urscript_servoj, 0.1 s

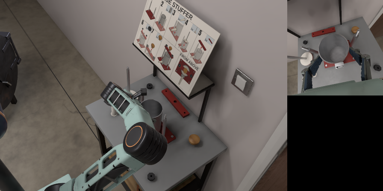R joints 24 47 79 120 88 -64 -79, 512 239 184, 55 0 -83, 0 -100 -1, 105. Torso joints 325. Base. Camera 62 -400 1224, 37 53 -76, 83 -56 1
servoj([0.4121, 0.8249, 1.3829, 2.0892, 1.5377, -1.1107, -1.3815])
rq_move(61)
set_torso([0.325])
set_base([0.000, 0.000, 0.0000])

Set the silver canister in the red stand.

servoj([0.4066, 0.8352, 1.3631, 2.0844, 1.5116, -1.0967, -1.3925])
rq_move(78)
set_base([0.000, 0.000, 0.0001])
